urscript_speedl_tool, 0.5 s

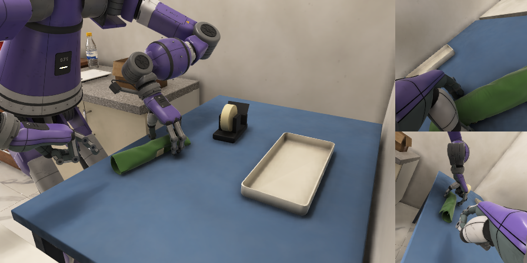R -262 325 526, 20 97 16, 76 -26 60, 0, tips 33 78 94, 29 110 121, 5 40 64, -10 38 59. L -91 376 734, 0 100 0, -79 0 61, 68, tips 15 -5 125, 24 -89 125, 6 -89 126, -10 -40 66. Base. Camera 396, 0 42 91, 100 0 0

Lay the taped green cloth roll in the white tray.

speedl(in_tool([0.000, 0.000, 0.000, 0.00, 0.00, 0.00]), a=5) # right
rq_move(255) # right
set_thumb([0.000, 0.000, 0.000]) # right
set_index([0.000, 0.000, 0.000]) # right
set_middle([0.000, 0.000, 0.000]) # right
set_ring([0.000, 0.000, 0.000]) # right
speedl(in_tool([0.000, -0.003, 0.001, 0.00, 0.00, 0.00]), a=5) # left
rq_move(72) # left
set_thumb([0.000, 0.000, 0.000]) # left
set_index([0.000, 0.000, 0.000]) # left
set_middle([0.000, 0.000, 0.000]) # left
set_ring([0.000, 0.000, 0.000]) # left
set_base([0.000, 0.000, 0.000])
